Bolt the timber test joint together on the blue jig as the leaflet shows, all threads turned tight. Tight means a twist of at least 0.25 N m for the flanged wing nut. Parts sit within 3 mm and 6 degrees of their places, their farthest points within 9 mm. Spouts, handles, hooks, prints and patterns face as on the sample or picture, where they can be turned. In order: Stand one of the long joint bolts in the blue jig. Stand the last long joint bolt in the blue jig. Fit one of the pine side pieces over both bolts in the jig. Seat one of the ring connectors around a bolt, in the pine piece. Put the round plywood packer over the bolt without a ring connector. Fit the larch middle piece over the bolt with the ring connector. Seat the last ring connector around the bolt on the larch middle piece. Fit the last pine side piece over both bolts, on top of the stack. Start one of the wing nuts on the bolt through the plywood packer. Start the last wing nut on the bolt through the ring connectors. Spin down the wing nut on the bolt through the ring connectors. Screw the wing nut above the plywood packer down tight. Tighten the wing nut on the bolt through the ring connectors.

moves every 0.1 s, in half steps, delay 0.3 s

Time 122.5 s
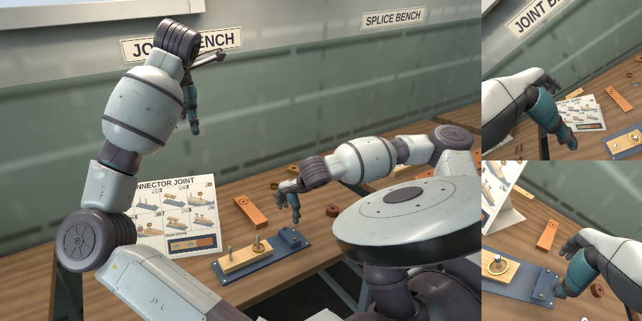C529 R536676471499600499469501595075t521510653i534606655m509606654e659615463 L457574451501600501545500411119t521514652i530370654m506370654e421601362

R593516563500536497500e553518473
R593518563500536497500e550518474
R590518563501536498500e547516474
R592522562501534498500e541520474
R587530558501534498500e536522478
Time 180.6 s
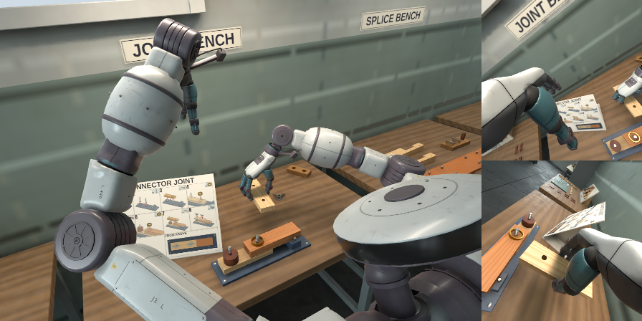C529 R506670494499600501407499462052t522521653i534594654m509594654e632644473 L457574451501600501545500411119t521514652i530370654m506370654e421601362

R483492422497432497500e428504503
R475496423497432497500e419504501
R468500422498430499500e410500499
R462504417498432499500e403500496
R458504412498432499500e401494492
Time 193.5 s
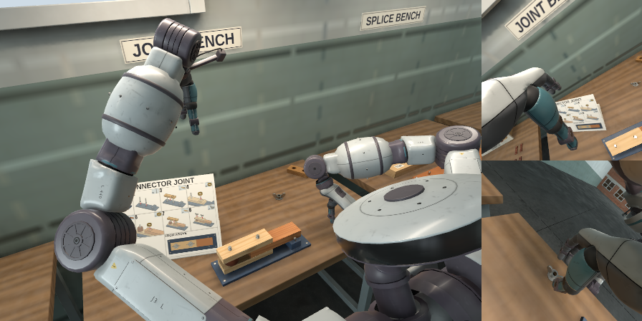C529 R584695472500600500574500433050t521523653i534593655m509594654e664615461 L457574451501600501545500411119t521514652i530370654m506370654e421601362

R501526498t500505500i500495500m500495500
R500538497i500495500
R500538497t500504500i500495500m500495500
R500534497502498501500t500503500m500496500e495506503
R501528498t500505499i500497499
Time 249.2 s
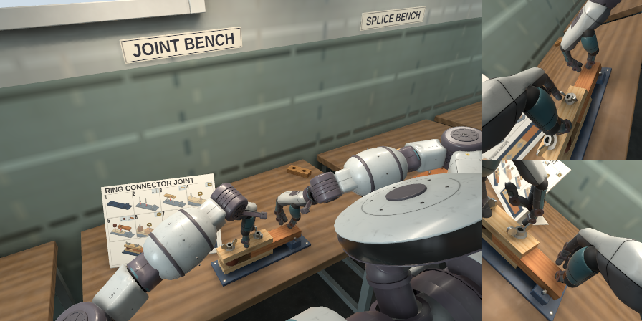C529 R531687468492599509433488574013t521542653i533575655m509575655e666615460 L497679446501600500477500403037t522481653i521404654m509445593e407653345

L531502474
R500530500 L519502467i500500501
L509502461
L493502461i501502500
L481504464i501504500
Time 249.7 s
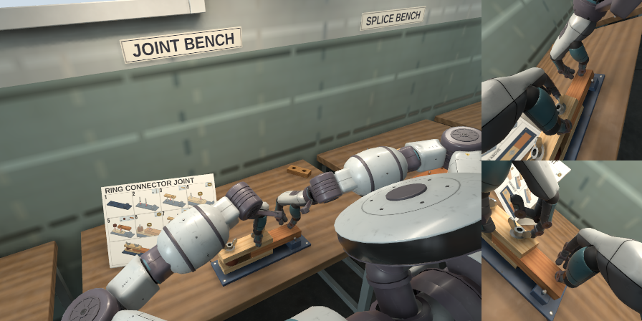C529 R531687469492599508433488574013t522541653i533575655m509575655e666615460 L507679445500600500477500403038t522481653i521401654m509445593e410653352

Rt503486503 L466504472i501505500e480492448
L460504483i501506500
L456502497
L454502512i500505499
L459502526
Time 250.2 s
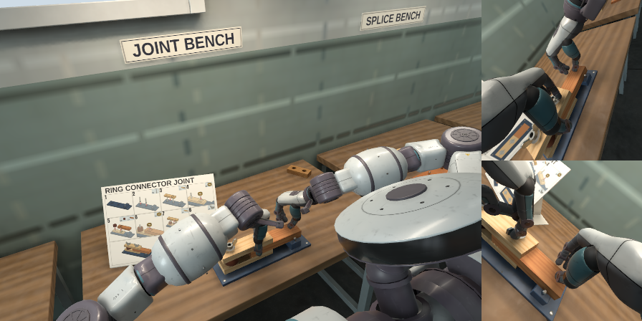C529 R531687469492599509433488574013t522541653i533575655m509575655e666616460 L505679435500600500477500403039t522481653i521399655m509445593e407653343

L467504538i499501499
L481504546i498499500
L494506549i498497500
Rt503485504 L509506546i498496500
L521506540i499495500e515498545
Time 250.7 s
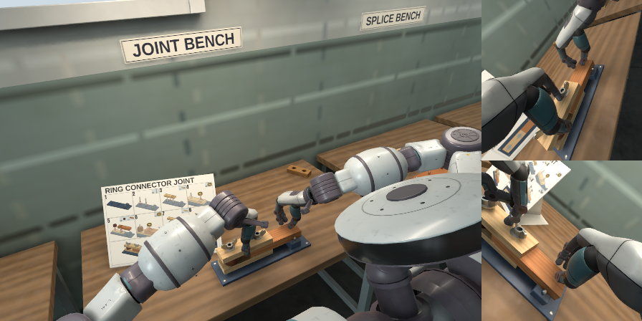C529 R531687468492599509433488574013t522541653i533575655m509575655e666616460 L495679438500600500476500403035t522481653i523407654m509445593e405652337

L533504532i499495500e515496545
L540502520i499496500
L543502501
L540502489
L532502477
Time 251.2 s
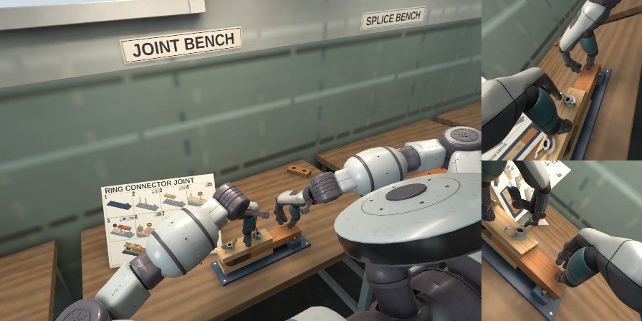C529 R531687469492599509433488574013t521541654i533575655m509575655e666615460 L498679447500600500477500403036t522481653i521404654m509445593e408653347

Rt503485502 L524502468
L510502462
R500528500 L496502461i500502500
L481502464i500503501
R501528498 L468504469i501505501e480492448
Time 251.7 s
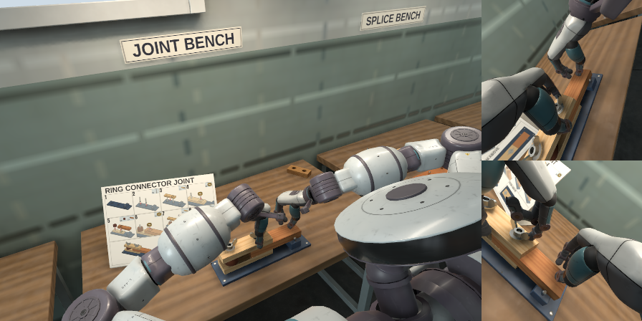C529 R531687469492599509433488574013t521541654i533575655m509575655e666615460 L508680443500600500477500403038t522481653i521400654m509445593e410653351

L460504483
L455504495i501506500
L456502510i500505499
R500528500 L458504523
R500530500 L465504536
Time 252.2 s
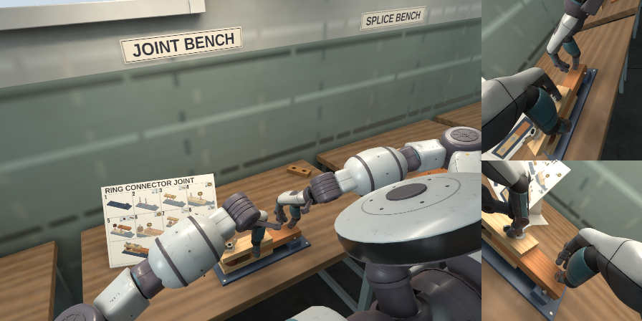C529 R531687468492599509433488574013t522541653i533575655m509575655e666615460 L503680434500600500477500403038t522481653i522401655m509445593e406652341

L476504545
L492504548i499498500
Rt503486503 L506506549i498497500
L520506542i498496500
L532506534i499495500e516496549
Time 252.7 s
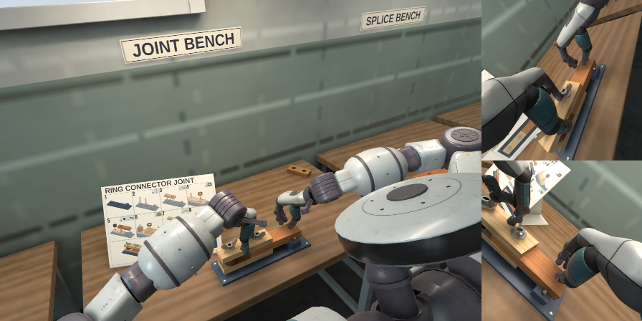C529 R531687468492599509433488574013t521541653i533575655m509575655e666616460 L495679439500600500476500403035t522481653i522407654m509445593e405653338

L539504519i499496500
L542502506i499497500
L542500490i499498500
L536502478
L524502468
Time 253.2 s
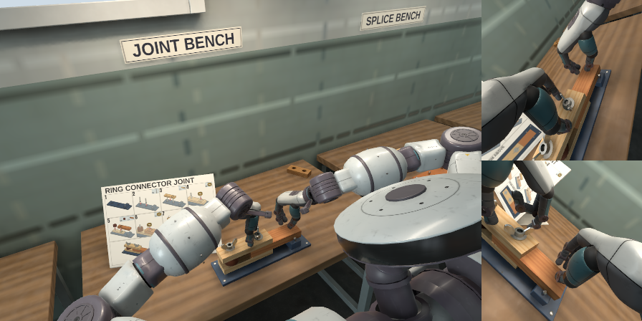C529 R531687468492599509433488574013t521541653i533575655m509575655e666616460 L500680448500600500477500403036t522481653i521403654m509445593e409653349

L510504462i500501500
L496502461i500502500
L483502463i500503500
L470502470i500504500
Rt503487502 L462504480i501505500e484492451
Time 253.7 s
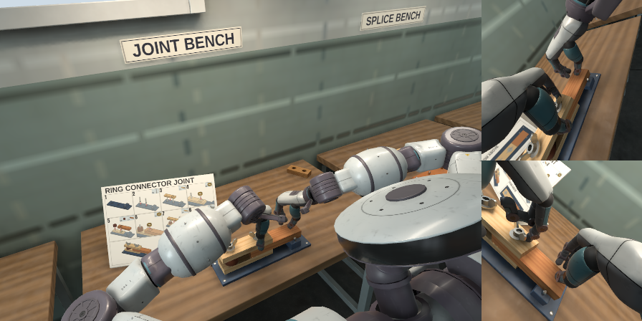C529 R531687468492599508433488574013t521541653i533575655m509575655e666616460 L508680441500600500477500403038t522481653i521399655m509445593e409654350

L457504493i501506500e485490455
L452504508
L457504524i500504500
L464504535
L477504544i499500500
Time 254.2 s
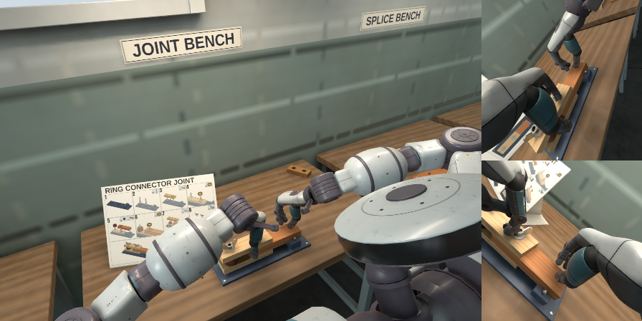C529 R531687468492599509433488574013t521541653i533575655m509575655e666616460 L501680434500600500477500403037t522481653i522402655m509445593e406652339

Rt503487503 L489506548i499498500
L505506548i499496500
L517506545i499495500
L532504534i499495500
R502528501 L539504522i499496500e514496543
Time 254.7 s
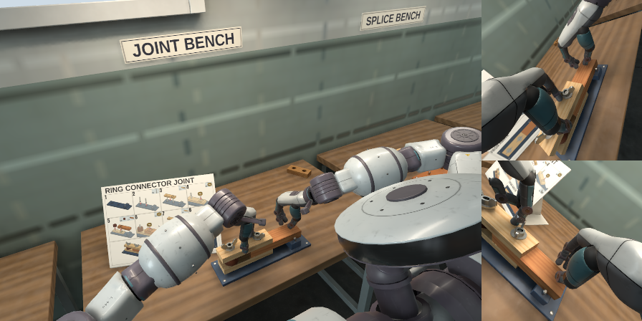C529 R531687468492599509433488574013t521541652i533575655m509575655e666616460 L495680441500600500476500403034t522481653i522408655m509445593e406653339

L542502506
Rt504488504 L540502492
L535502479
R500528500 L527502470
L513502462
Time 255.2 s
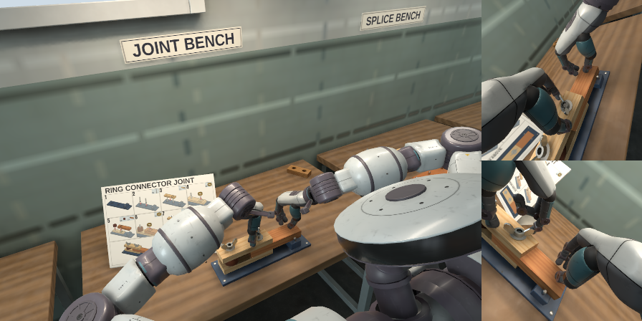C529 R531687468492599509433488574013t522541652i533575655m509575655e666616460 L502681448500600500477500403037t522481653i521402655m509445593e409653350

L500502462i500502499
Rt503487502 L496502476
L496502492i501504499
Rt503486502 Li501504500
Rt502486502 Li501504500
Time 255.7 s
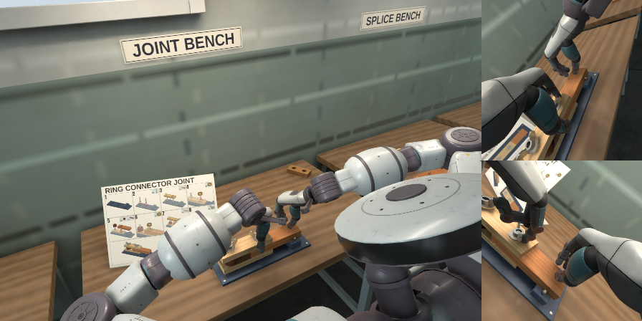C529 R531687468492599508433488574012t522542654i533575655m509575655e666616460 L508681439500600500477500403038t522481653i521399655m509445593e409654349

Li501504500
L497500503i500504500
L497482503
L496462502i500504501
L482446500e494464492
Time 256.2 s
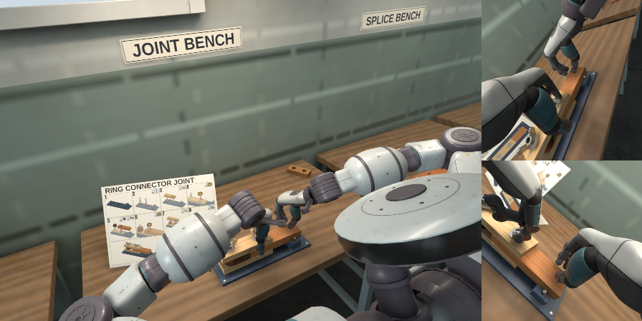C529 R531687468492599508433488574013t522541653i533575655m509575655e666616460 L508681438500600500477500403038t522481653i521401654m509445593e409654348

L460444498
Rt502487503 L429460496i500499500
L407488491i500498500
L394502491
L401506492
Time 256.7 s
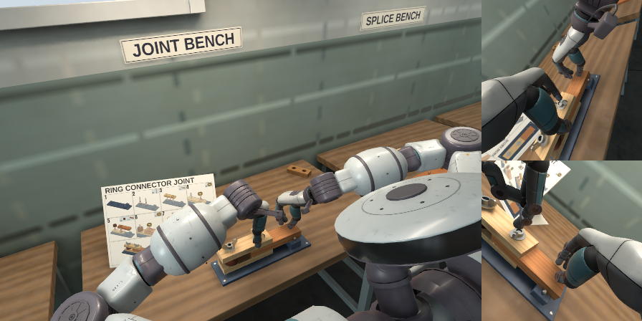C529 R531687468492599509433488574013t522541653i533575655m509575655e666616460 L504671438500600500477500403036t522481653i522405655m509445593e407648346

Rt502487503 L427512495e486498435
L454516499
L479514501
hold
Rt502487503
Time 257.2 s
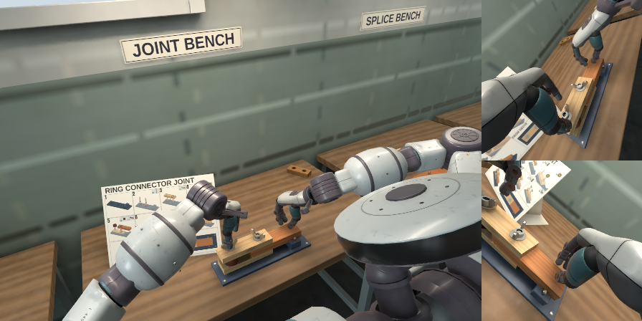C529 R531687468492599509433488574013t521541653i533575655m509575655e666616460 L481669435501600500477500403036t522481653i522404655m509445593e402648326

hold
L499506504
L499518504
L499534504499498502500
L499542502
L499540502
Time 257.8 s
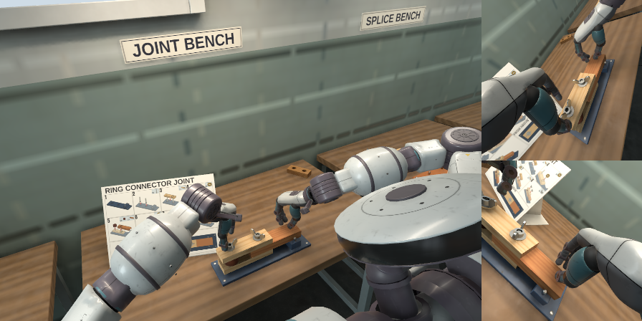C529 R531687468492599509433488574013t521541653i533575655m509575655e666616460 L479671435500600500477500403036t522481653i522404655m509445593e402648324

L499526502
hold
hold
L512502494
L525502482
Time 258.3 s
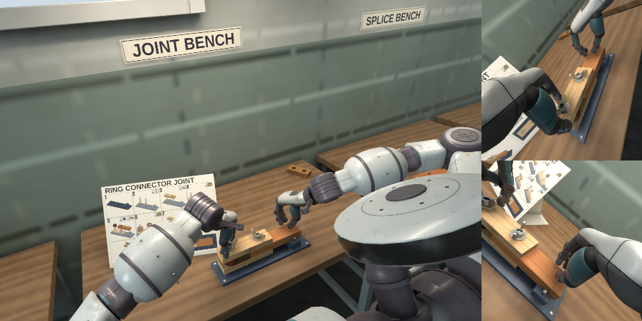C529 R531687468492599509433488574013t521541653i533575655m509575655e666616460 L479679434500600499478499403036t522481653i522404655m509445593e402651322

L525502469
L515502463
L502502460
L488502461e493486448
L472504467
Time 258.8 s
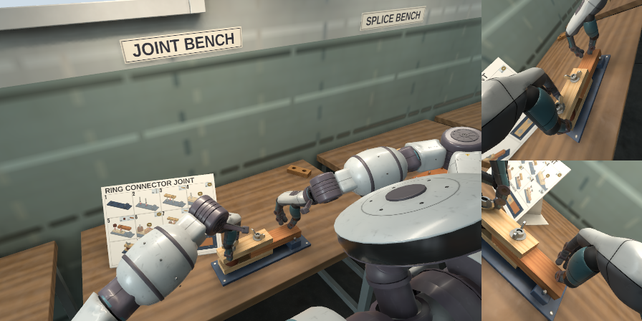C529 R531687468492599508433488574013t521541653i533575655m509575655e666616460 L483679431499600500478500402037t522481653i521402655m509445593e402651322

L462504477i500504499
L456504490
L455502505i500504499
L458502520
L463504532
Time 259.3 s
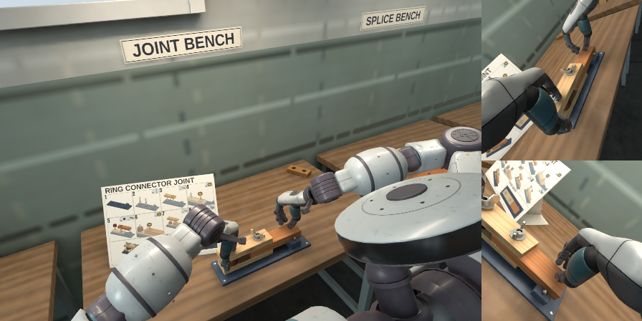C529 R531687468492599509433488574013t522542653i533575655m509575655e666616460 L479679421499600500478500403038t522481653i522401655m509445593e401649310

Rt502486503 L474504541i499500500
L486504545i499499500
L502504548
L516506544i499497500
L529506537i499496501e502502548
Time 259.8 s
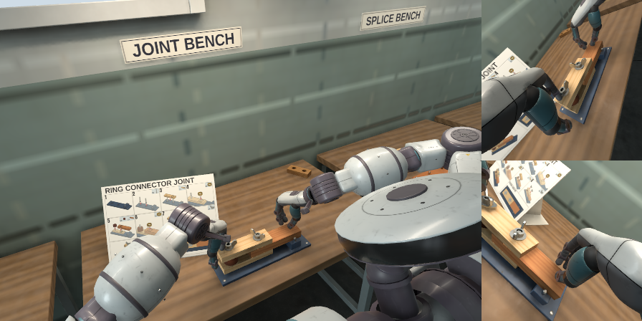C529 R531687468492599509433488574013t522542653i533575655m509575655e666616460 L470679426500600500477500403035t522481653i522406654m509445593e401649308

L538506526i499495501
Rt502486502 L542504511i499495501
L544502497
Rt502486502 L536502481
L530502470
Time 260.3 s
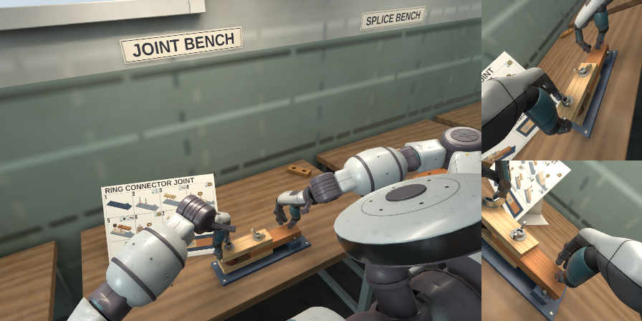C529 R531687468492599509433488574013t521541653i533575655m509575655e666616460 L475679434500600500478500403036t522481653i521404655m509445593e402651319

L517502463i500500499
Rt502487503 L503502461i501502499
L488502461
L477502465i501505500
Rt502487503 L465502477
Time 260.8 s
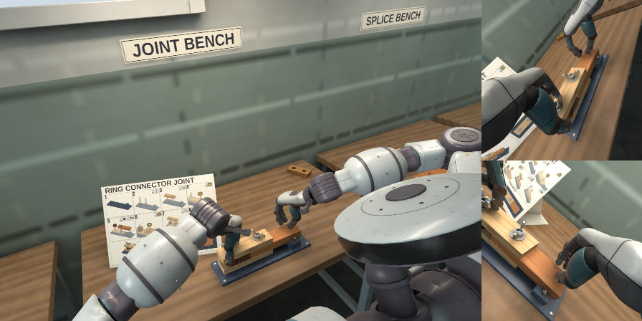C529 R531687468492599508433488574013t522541652i533575655m509575655e666616460 L483679429499600500478500402039t522481653i520399655m509445593e402651320

Rt502487503 L458504489i500507500
L453504503
L455504517i500504500e498492480
L462502531
L473502540i499501500
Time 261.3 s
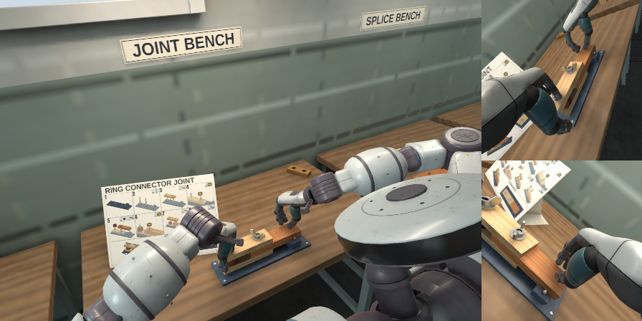C529 R531687468492599509433488574013t522541653i533575655m509575655e666616460 L477679421500600500477500403037t522481653i522402655m509445593e401650308

L488504547i499499500
L501506547
L514506543i499496500
L527506537
L538506526i499494500
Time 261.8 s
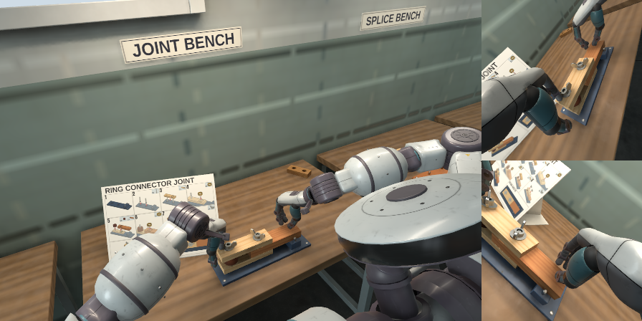C529 R531687468492599509433488574013t522541653i533575655m509575655e666616460 L470679428500600500477500403034t522481653i522407655m509445593e401650310

L543506514i499494500
L544504497i499496500
L539502483e501494508
L530502470
Rt502488504 L517502463
